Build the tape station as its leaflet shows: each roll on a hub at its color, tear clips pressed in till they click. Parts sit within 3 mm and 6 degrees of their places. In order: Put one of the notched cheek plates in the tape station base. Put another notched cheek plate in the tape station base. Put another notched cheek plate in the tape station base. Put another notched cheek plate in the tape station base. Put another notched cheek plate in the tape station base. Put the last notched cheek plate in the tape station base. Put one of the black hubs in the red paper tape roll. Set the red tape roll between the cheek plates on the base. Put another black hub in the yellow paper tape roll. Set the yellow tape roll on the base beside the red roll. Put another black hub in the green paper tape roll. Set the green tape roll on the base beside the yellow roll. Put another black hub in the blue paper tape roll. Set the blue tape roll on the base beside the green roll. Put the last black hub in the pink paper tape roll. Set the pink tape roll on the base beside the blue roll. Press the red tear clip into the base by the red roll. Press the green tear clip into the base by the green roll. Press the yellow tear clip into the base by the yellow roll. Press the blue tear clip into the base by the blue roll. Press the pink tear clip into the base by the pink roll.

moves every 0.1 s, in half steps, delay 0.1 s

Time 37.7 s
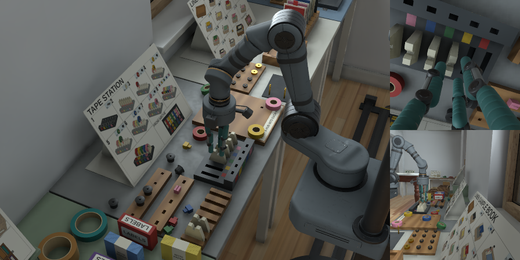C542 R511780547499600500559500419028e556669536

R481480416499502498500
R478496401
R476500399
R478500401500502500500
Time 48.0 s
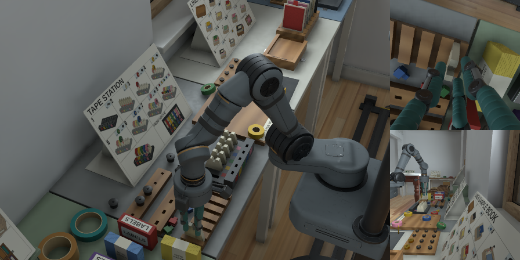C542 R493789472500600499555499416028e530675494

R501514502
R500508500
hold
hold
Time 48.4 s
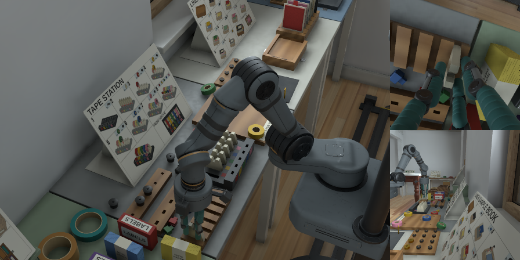C542 R493792473500600499555499416028e529676494

R500498500501500502494
hold
hold
hold
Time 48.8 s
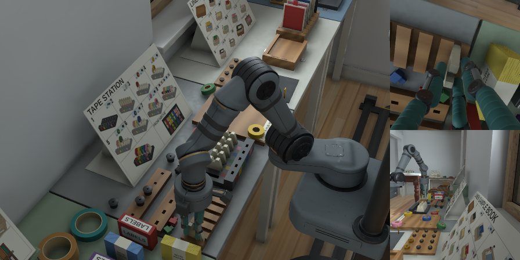C542 R493791473499600500555500416022e530676494

R500502500500500500490
hold
R500500500
hold
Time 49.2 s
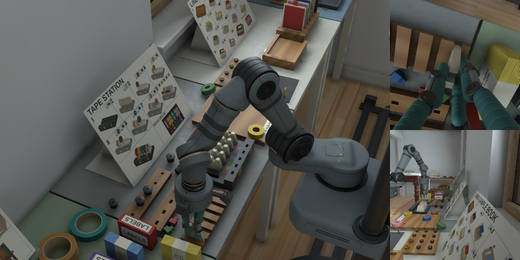C542 R493791473499600500555500416020e530676494

hold
hold
hold
hold
R500478500499500498500
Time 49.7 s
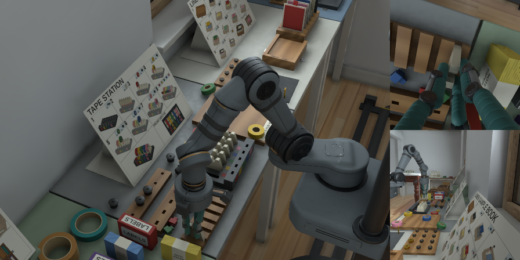C542 R493791473499600500555500417020e530676494

R502458506
R510464542500498500500
R518482582
R519494601
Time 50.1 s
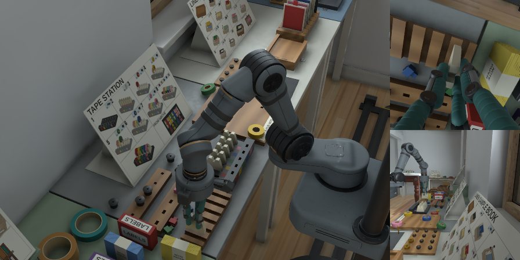C542 R495785482499600499556500417020e536672502

R521498604501498497500
R523500603
R521500604502498499500
R521500604
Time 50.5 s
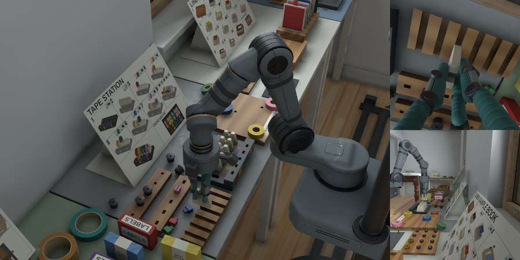C542 R499784505500600499557499418020e542671516

R521500604502498499500
R523500603
R521502597
R515512570
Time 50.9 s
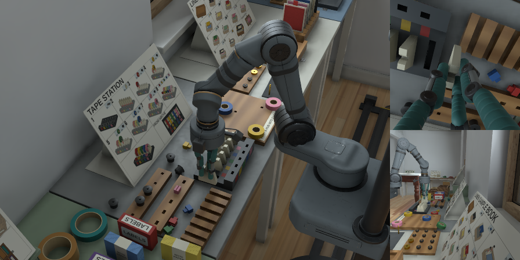C542 R504785528500600499558499419020e547670528

R508520543503498501500
R503514518
hold
hold
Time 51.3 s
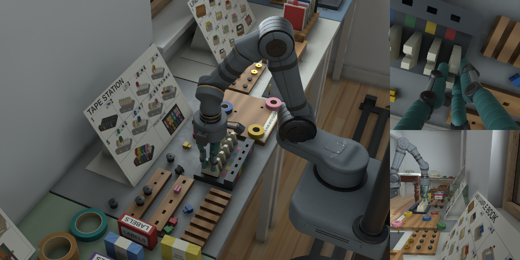C542 R505787533500600500559500419020e546671530

R500500500500500500490
hold
hold
R500504500498500501500
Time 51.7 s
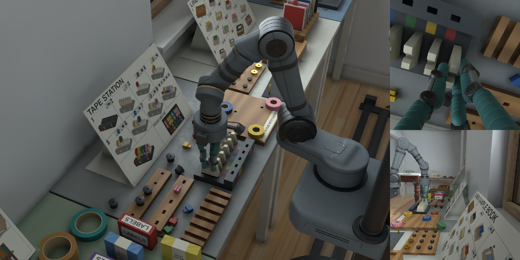C542 R505787533500600500559500419019e546671530

R500506500
R500508500
R500512500
R500516500
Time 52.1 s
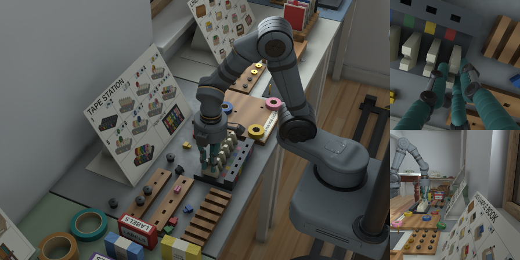C542 R505790534500600500559500419019e544671531

R500516500
R500514500
R500510500
hold
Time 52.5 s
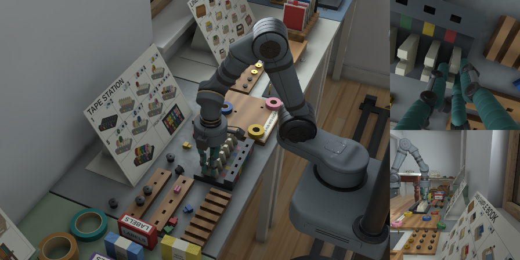C542 R505792534499600500559500419019e542672531

hold
R499502498500500500510
R499500498500500500508
hold
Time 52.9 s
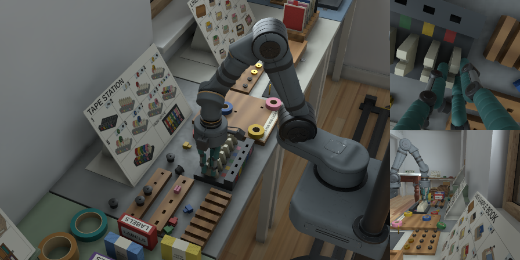C542 R505792533499600500559500419028e542672531

R500496500
R500480500
R500458500500500500520
R498432501499498498500
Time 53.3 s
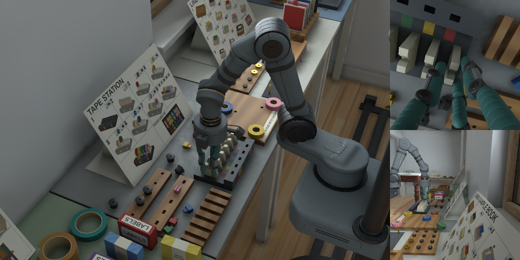C542 R505786533499600500559500419029e546671531

R493418505499494496500
R485442513498482490500
R474478518495470486500
R467498523494466485500
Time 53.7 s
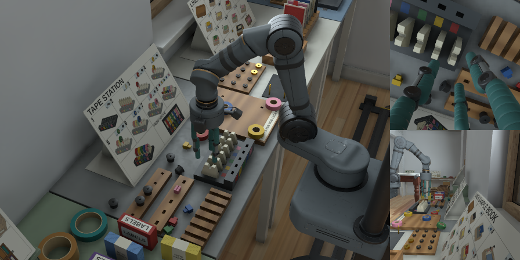C542 R501775536507600497571493430048e548670532

R467502523496466483500
R469500522496466483500
R470500521494468485500
R469502522494466485500
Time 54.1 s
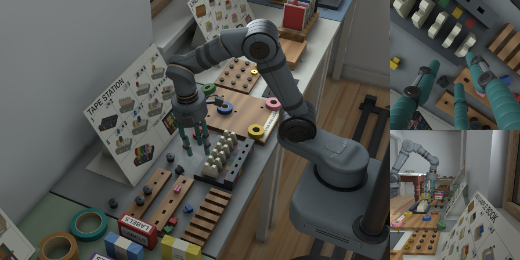C542 R495775540519598496584482448048e533676535

R470502523495466486500
R469502522495466486500
R469500522495466486500
R469500522497466485500
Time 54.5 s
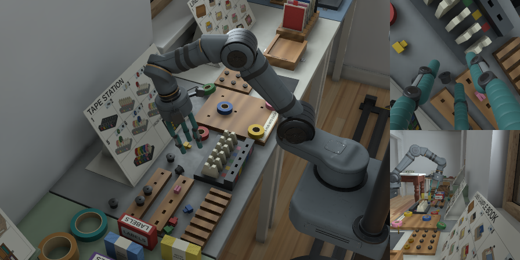C542 R488775545530595498591470472048e520685537

R470500523497466485500
R470500523495466486500
R468502524495466486500
R468504524497466485500
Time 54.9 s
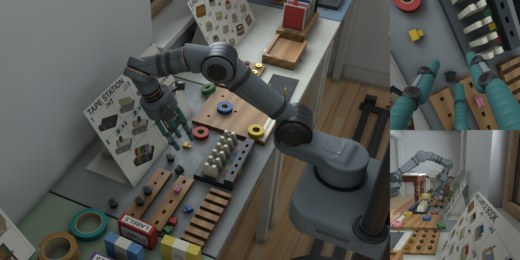C542 R480775551542591505591458501048e508696536

R469512522497468485500
R472540519497470485500
R477568516498476490500
R485570510498486494500
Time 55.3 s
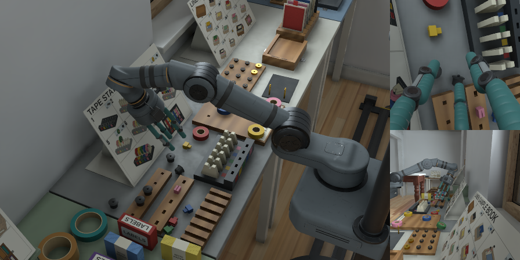C542 R475783555548587511585451519048e497712535

R493556505
R498530501501498502500
R498510501
hold
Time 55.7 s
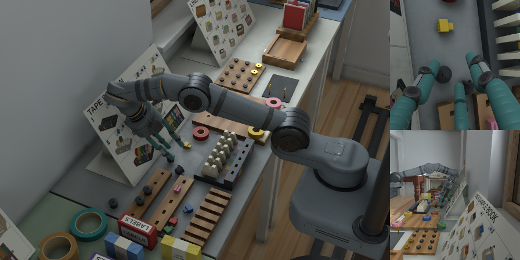C542 R475791555549587512584450521048e495716535

hold
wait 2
R501504502
R503510501
R503516501501498502500
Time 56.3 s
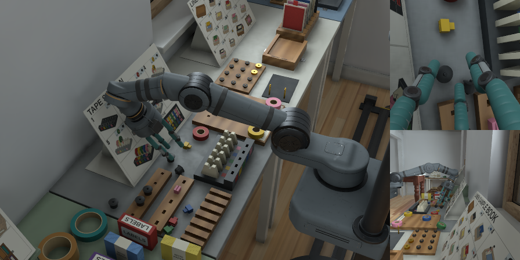C542 R475792555548587512584450521048e495716535

R500518500
R498516501
R494514499
hold
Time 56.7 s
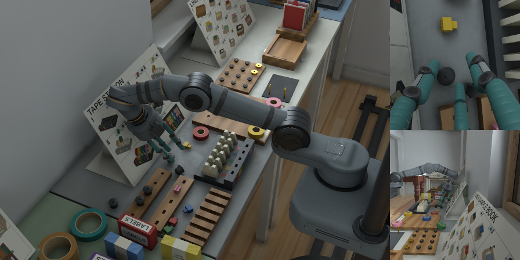C542 R475795555548587513584450521048e495717535

hold
hold
R500500500500500500482
hold
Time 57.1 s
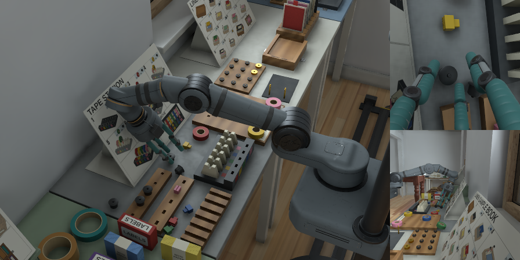C542 R474796555548587513584451521048e495718535

hold
hold
hold
hold
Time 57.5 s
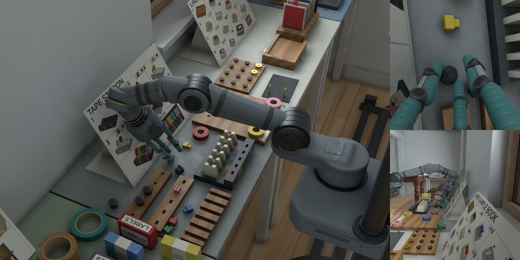C542 R474796555548587513584451521036e495718535

hold
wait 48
R501482502499500498464
R506464505
R523466526500490500500
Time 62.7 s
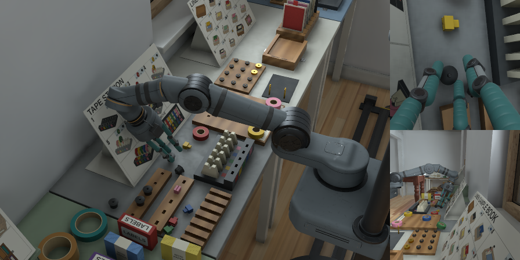C542 R474793555548587512584450522036e496716535

R541478552500476500500
R550490565498470501500
R552496568500470500500
R554498570499468498500e551456535
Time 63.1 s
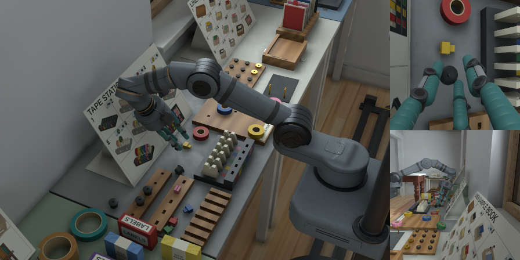C542 R483789567545587521579451536036e505702541

R554500570499468498500e553462534
R554500570500470500500e553462531
R549498563500472500500
R538502547500478500500
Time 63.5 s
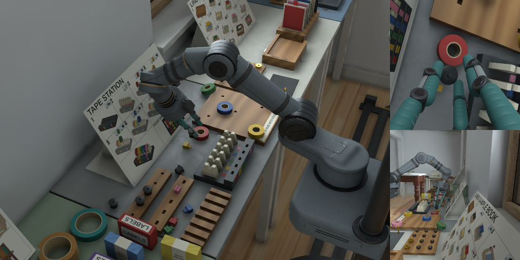C542 R495789583539587531568451554036e517694548

R523506530500486500500
R510504515502492499500
hold
hold
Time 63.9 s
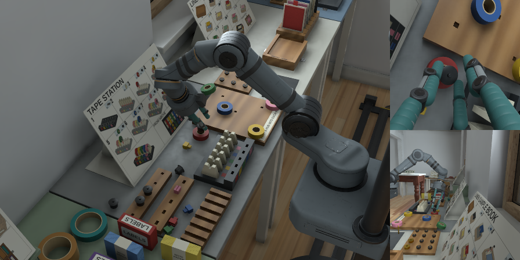C542 R500790588536587535562450560036e520692549

hold
hold
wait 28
R498504501
R498508501
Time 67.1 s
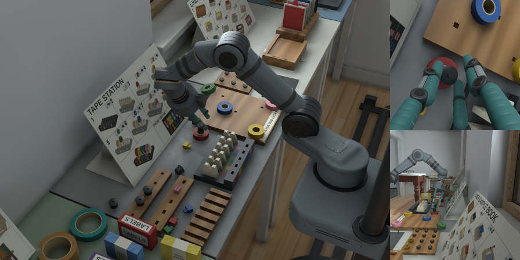C542 R499791588536587535562450560036e520693549

R498510501
R500512500
R500512500
R500512500
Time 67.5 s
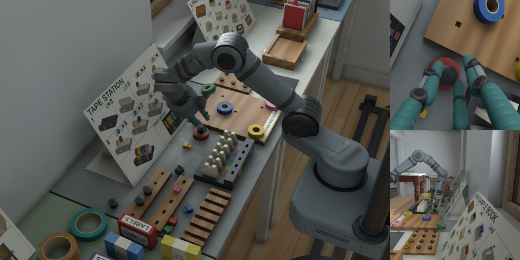C542 R499793589536587535562450560036e519694550

R500514500
R500512500
R500508500
hold
